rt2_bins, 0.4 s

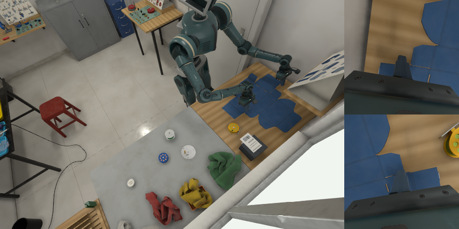R 531 -93 49, 32 -9 -94, -30 -95 -1, 0. L 642 273 51, 34 -4 -94, -29 -95 -7, 0. Base. Camera 601 -867 1116, -40 33 -86, 77 63 -11

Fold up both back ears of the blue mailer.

0 133 119 119 128 128 132 255 127 122 119 128 128 133 255 128 128 128
